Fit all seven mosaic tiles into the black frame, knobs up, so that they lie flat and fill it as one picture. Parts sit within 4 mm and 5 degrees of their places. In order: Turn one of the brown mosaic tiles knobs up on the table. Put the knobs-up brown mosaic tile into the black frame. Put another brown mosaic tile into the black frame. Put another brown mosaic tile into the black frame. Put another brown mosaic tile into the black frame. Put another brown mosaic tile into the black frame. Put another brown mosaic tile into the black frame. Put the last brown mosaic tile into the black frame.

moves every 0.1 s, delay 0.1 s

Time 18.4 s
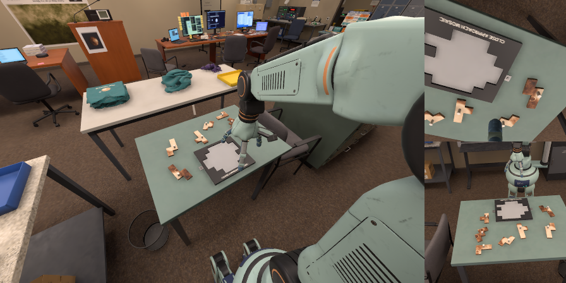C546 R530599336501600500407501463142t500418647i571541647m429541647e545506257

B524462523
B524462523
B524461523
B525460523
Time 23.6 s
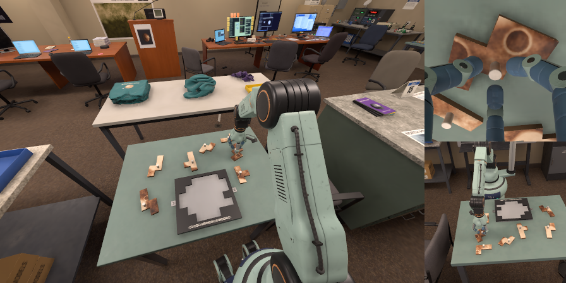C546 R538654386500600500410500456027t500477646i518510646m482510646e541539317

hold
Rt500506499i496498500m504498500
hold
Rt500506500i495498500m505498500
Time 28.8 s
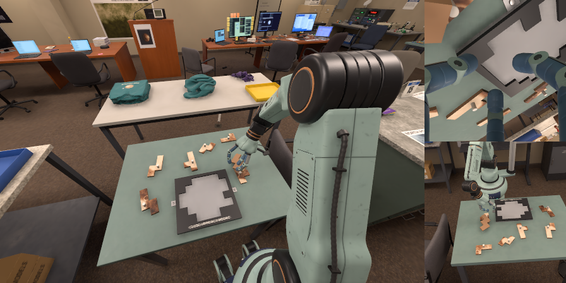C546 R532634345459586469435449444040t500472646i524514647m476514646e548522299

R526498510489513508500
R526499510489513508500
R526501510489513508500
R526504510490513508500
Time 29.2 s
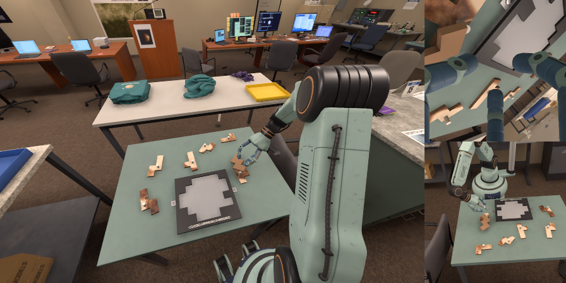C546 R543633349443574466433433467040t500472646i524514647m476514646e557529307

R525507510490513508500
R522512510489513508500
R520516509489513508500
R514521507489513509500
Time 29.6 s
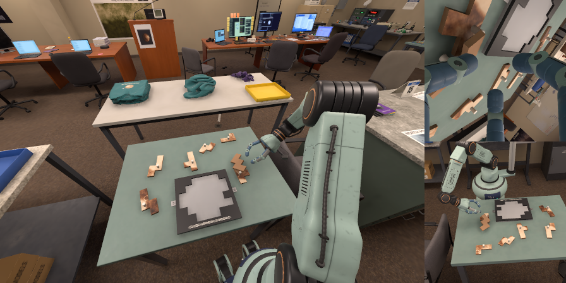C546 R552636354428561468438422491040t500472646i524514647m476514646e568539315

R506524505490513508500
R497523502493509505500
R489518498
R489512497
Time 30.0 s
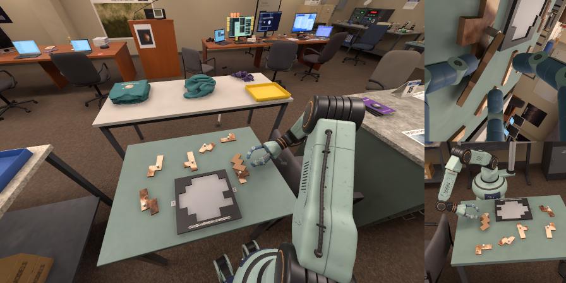C546 R554646355418550472446416510040t500472646i524514647m476514646e576550321

hold
hold
hold
R492501498
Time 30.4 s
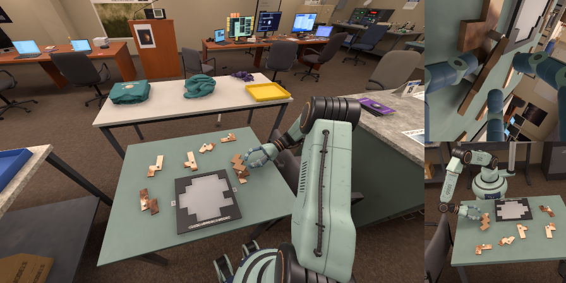C546 R552648355418550472446416510040t500472646i524514647m476514646e575552322

R484503496
R482505495
R484505495i499499500
R486505496t500504499i494497498m505497498
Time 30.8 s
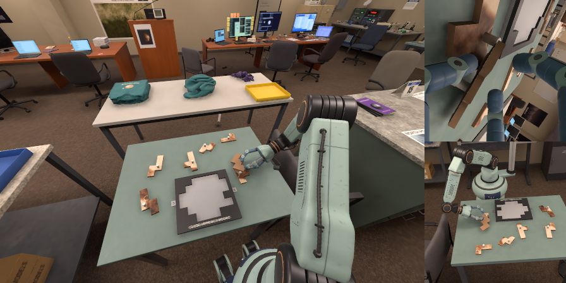C546 R545649353418550472446416510040t500472646i524514647m476514646e573551322

R490504497t500502500i498499500m502499500
R493502498t500504499i494497498m506497498
R497501499t500499501i501500501m499501501
Rt500499501i502501501m499501501
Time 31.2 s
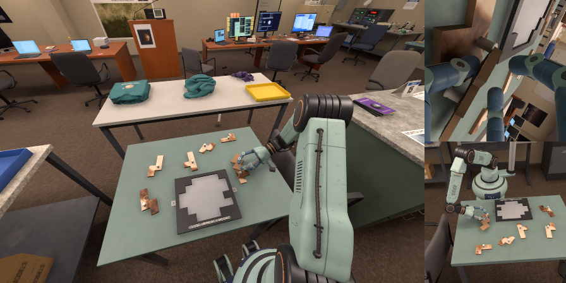C546 R541650352418550472446416510031t500475646i519511646m480512645e570550323

hold
R500500500t500505500i496498500m503498500
Rm504497500
Rt500505500
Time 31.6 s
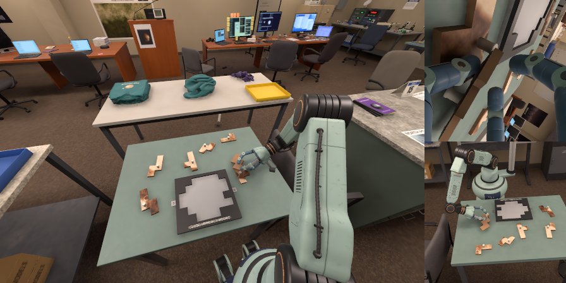C546 R541650352418550472446416510030t500477647i520511647m480512646e570550323

Rt500505500i496498500m504498500
Rt500505500i496498500m504498500
Rt500505500i496498500m504498500
Rt500501500i496497500m504497500
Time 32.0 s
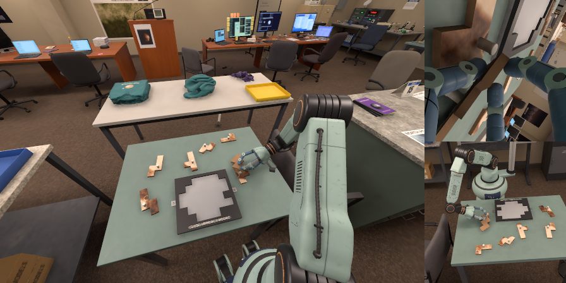C546 R541650352418550472446416510020t500482647i515509647m484509646e570550323

Ri496497500m504497500
Ri495496499m504497500
Ri495496499m504498500
Ri495496499m504498500
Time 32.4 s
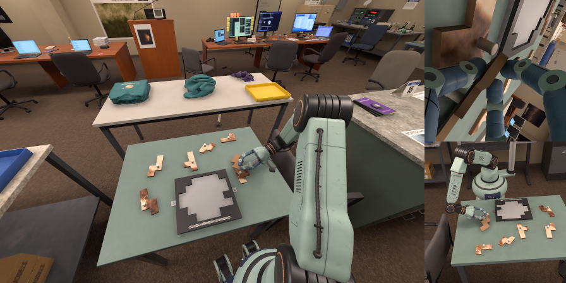C546 R541650352418550472446416510013t500482647i511507647m489506647e570550323

Rt500501499i495497500m505498500
Ri495497500m505497500
Ri495496499m505497499
Rt500506498i495496497m505497497
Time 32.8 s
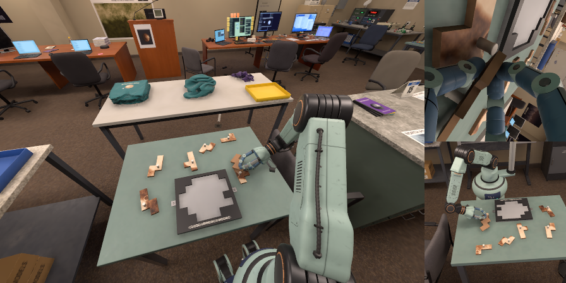C546 R541650352418550472446416510008t500480647i507505648m493505648e570550323

Rt500513495i488492491m512493491
Rt500518491i481489485m518489485
Rt500518491i481488485m519489486
Rt500518491i481488485
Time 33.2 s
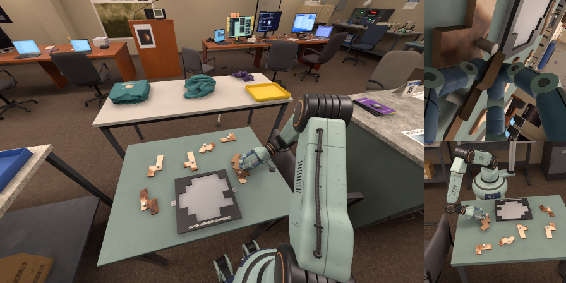C546 R541650352418550472446416510004t500483647i505504646m494504646e570550323

R500496500
R501492500
R502487501
R502484502
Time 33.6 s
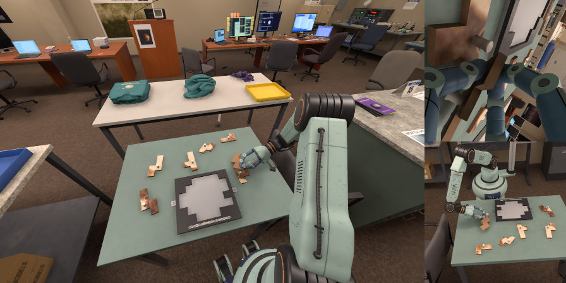C546 R542648352418550472446416510004t500483646i505504646m494504646e570549322

R501489501500500501500
hold
hold
R501485503
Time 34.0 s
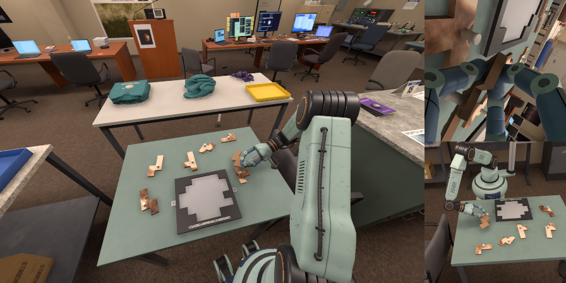C546 R542645353418549473446416510004t500483646i505504646m494504646e570547320

R501471504499501500500
R500467506493504499500
R499470507487508499500
R499476509482511500500
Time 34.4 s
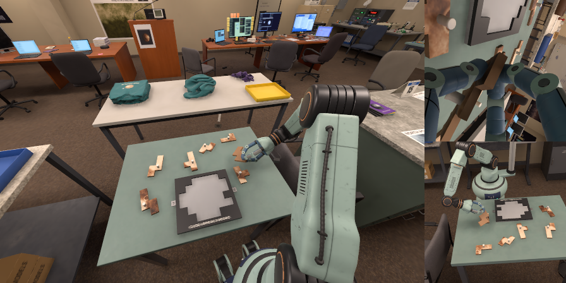C546 R542633355417549473446418518004t500483646i505504646m494504646e569542317

R498482510478513500500
R496487512476514499500
R494489514476514499500
R493491516476515499500
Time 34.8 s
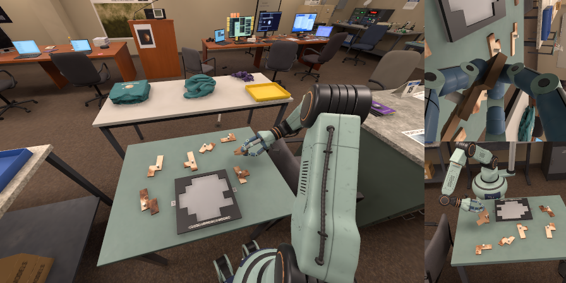C546 R541626359413541475452431553004t500483646i505504646m494504646e569541317

R493494517477515499500
R492497518477515499500
R492499517476515499500
R492501517477514499500
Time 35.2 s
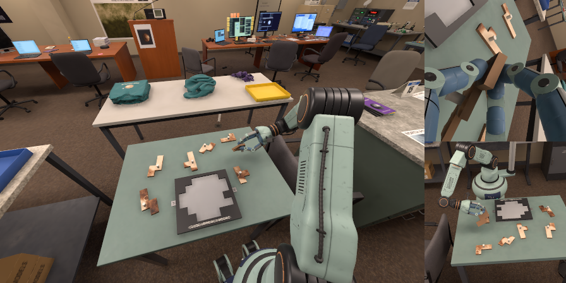C546 R537623367408535481466456583004t500483646i505504646m494504646e569544319

R492502517477514499500
R492503517476515499500
R492503517477515499500
R492504517477515499500
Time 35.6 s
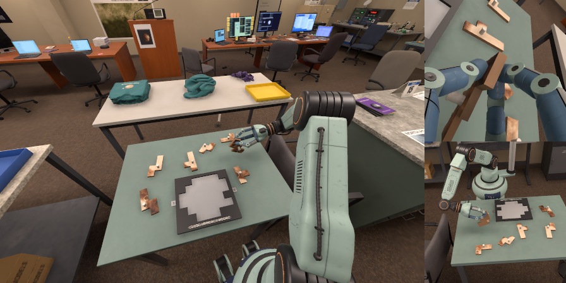C546 R534624375406531489485490598004t500484646i505504646m494504646e568547321

R492505517477515499500
R492508515477515498500
R493510514477515498500m519488486
R495512513477514499500
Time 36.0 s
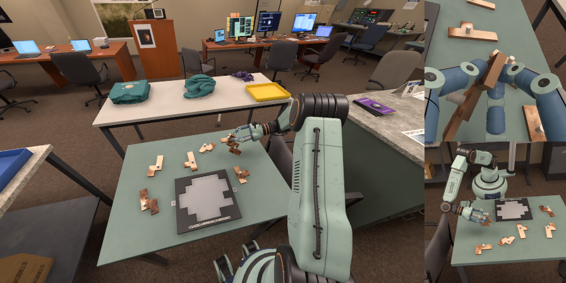C546 R530627382405531499506524597004t500484646i505504646m494504646e567549323

R495514512476514499500
R496516510476515498500
R497517507476515498500
R498518505477515498500
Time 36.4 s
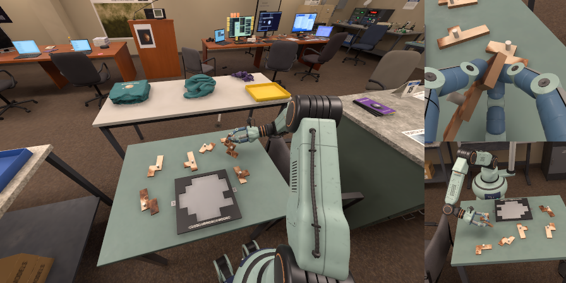C546 R529633387406534507526556579004t500484646i505504646m494504646e566552324

R499519504478514499500
R500520503485510499500
R500519502492505499500
R500512501
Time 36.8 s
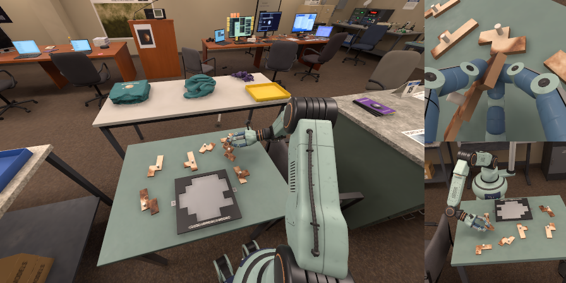C546 R528642389408538513539574555004t500484646i505504646m494504646e566554326

hold
hold
R500500500
R500501500
R500504500499500500500
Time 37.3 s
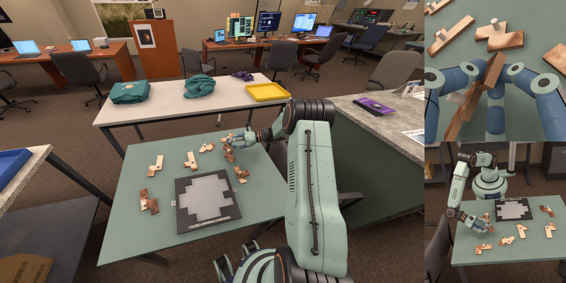C546 R528644389409538513539574554004t500484646i505504646m495504646e566555327

R500507500
R500507500
R500505500t500513494i485491490m514491490
Rt500504498i495497497m505497497
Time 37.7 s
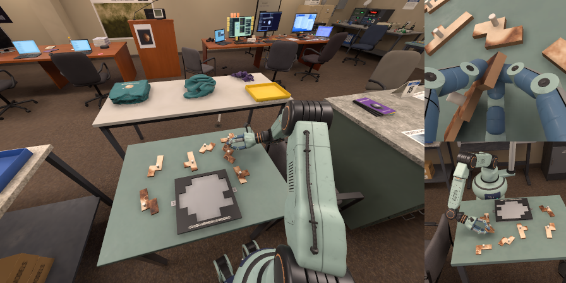C546 R528647389409539513539575553004t500484646i505504646m494504646e566557327

Rt500499500i501500500m499500500
R500500500t500497500i503501500m497501500
Rt500495500i504502500m496502500
Rt500492500i511506500m489505500
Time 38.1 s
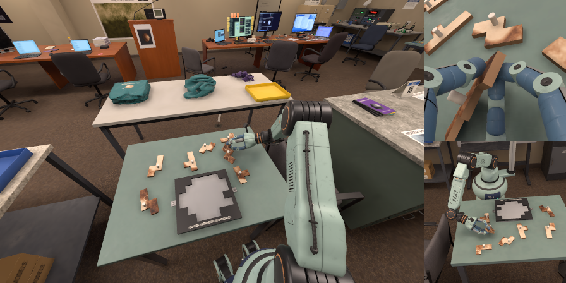C546 R528647389409539513539575553010t500480647i508506647m492506646e566558328

Rt500494500m489505500
Rt500501500m492504500
Rt500504500i504501500
Rm499500500
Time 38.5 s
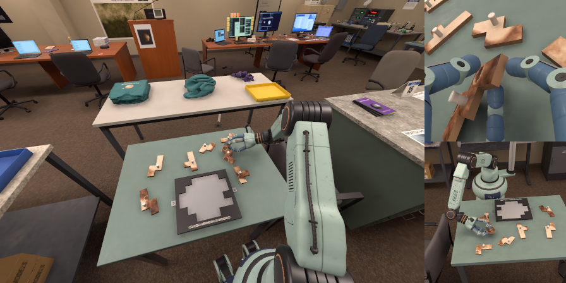C546 R528647389409539513539575553028t500476647i517511647m482511646e566558328

hold
hold
R503501503
R507501506
R510502509
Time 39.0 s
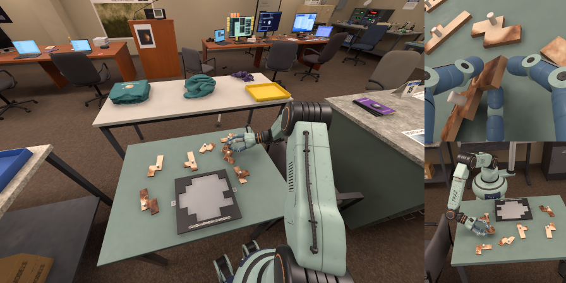C546 R529647390409539513539575554027t500478647i518511647m481511646e566558328

R512503511
R513503513
R514504514
R514504515
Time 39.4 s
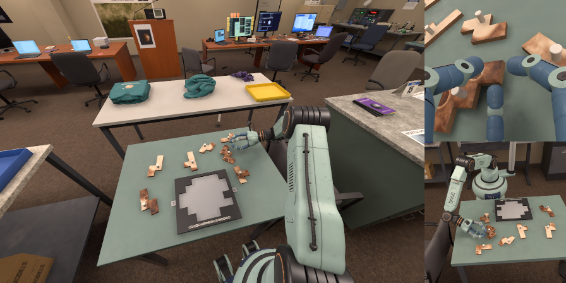C546 R534648395409539513539575553027t500478647i518511647m481511646e569563329

R514504514
R513503512
R511502510
R506501506
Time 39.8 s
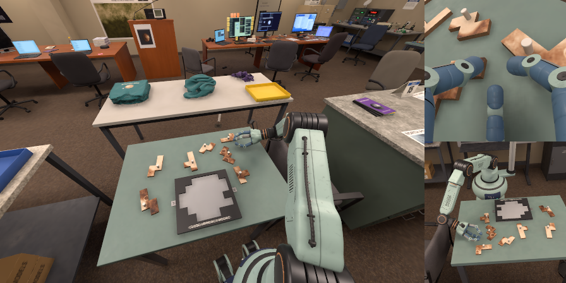C546 R540650401409539512539575553027t500478647i518511647m481511646e572569331

hold
hold
hold
R498493498504495497500t500497500i503502500m497502500
R497486495508489494500
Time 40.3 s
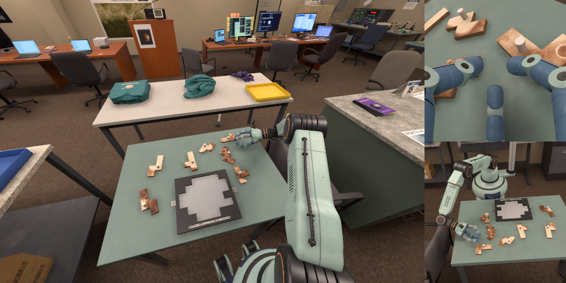C546 R541650402409539513539575553027t500478647i518511647m481511646e573571332

R496484494510483491500t500497500
R496487494511480489500
R495488495512479488500
R494489493513479488500
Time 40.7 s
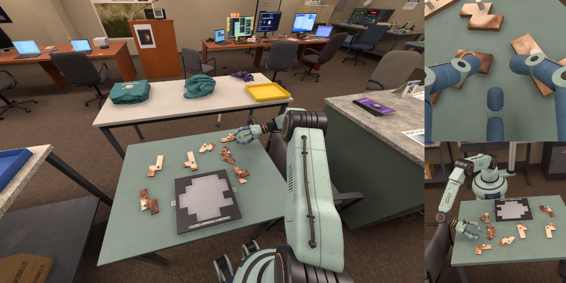C546 R540644399413549499534562571034t500475647i521513647m478513646e570567331

R493490491513478488500
R492491491513478488500
R491493490513478487500
R491495489513479487500
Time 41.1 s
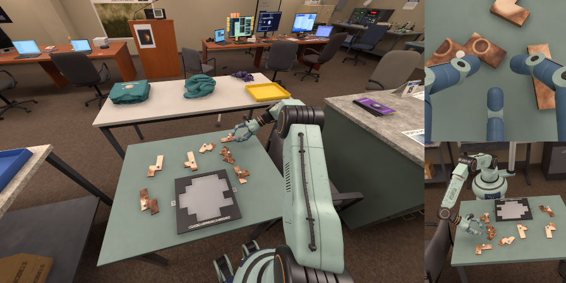C546 R537641395426565484517541590034t500475647i521513647m478513646e564562330

R491497489512479488500
R491498489512478488500
R491499489512479488500
R491499488513479488500
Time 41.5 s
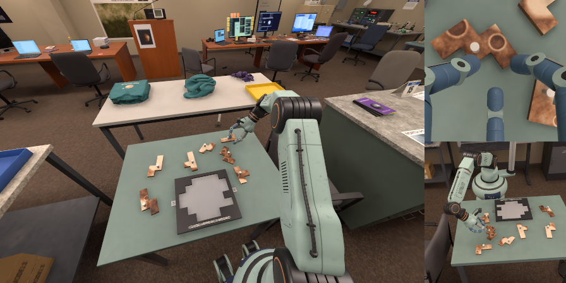C546 R534640390446581477492522597034t500475647i521513647m478513646e556553327

R490500488513478487500
R490501488513478487500
R490503488512479488500
R491504488512480488500
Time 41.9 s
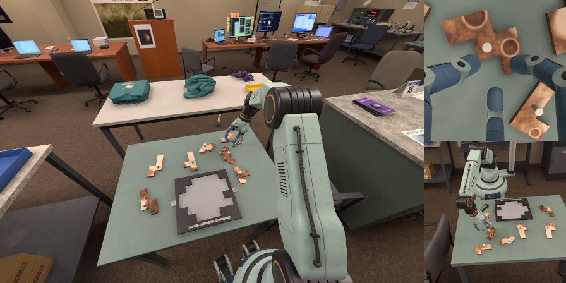C546 R531640385469593481463507593034t500475647i521513647m478513646e547543320

R492506489513479487500
R493508491513479488500
R494512493511482490500
R497514495508487492500
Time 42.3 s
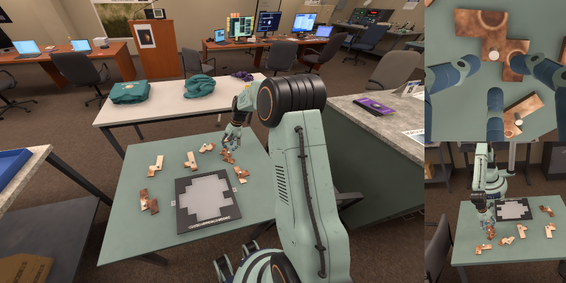C546 R528643381491599493437500577034t500475647i521513647m478513646e540535313

R499510498505492495500
hold
hold
hold
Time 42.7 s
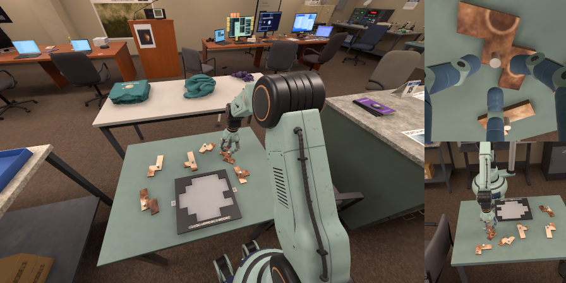C546 R527647380499600500427499568034t500475647i521513647m478513646e537533311

R500509500
R499517500t500501500i499499500
R499518500t500505498i494496497m505497498
R500512500t500502500i498499500m502499500
